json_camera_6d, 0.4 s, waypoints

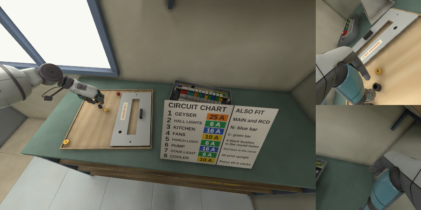R 564 -60 319, 0 62 79, 54 -66 52, 119, tips 21 -14 152, 30 130 154, 6 130 155. L -362 -18 724, 0 44 90, -100 1 -1, 14, tips 21 -34 153, 23 -83 155, 9 -54 93. Base. Head 3 52. Camera 623, 0 -62 -79
{"right": {"position": [0.564, -0.060, 0.319], "rotation": [-0.843, -0.423, 0.332, 0.538, -0.662, 0.522], "gripper": 0.119, "thumb": [0.021, -0.014, 0.152], "index": [0.030, 0.130, 0.154], "middle": [0.006, 0.130, 0.155]}, "left": {"position": [-0.362, -0.018, 0.724], "rotation": [0.015, 0.898, -0.440, -1.000, 0.013, -0.007], "gripper": 0.014, "thumb": [0.021, -0.034, 0.153], "index": [0.023, -0.083, 0.155], "middle": [0.009, -0.054, 0.093]}, "base": [0.000, 0.000, 0.000], "head": [0.051, 0.903]}

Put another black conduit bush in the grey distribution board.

{"right": {"position": [0.564, -0.059, 0.319], "rotation": [-0.844, -0.421, 0.333, 0.537, -0.663, 0.522], "gripper": 0.119, "thumb": [0.021, -0.014, 0.152], "index": [0.030, 0.130, 0.154], "middle": [0.006, 0.130, 0.155]}, "left": {"position": [-0.363, 0.001, 0.747], "rotation": [0.015, 0.897, -0.441, -1.000, 0.012, -0.011], "gripper": 0.017, "thumb": [0.021, -0.031, 0.153], "index": [0.023, -0.085, 0.154], "middle": [0.009, -0.054, 0.093]}, "base": [0.000, 0.000, 0.000], "head": [0.051, 0.903]}
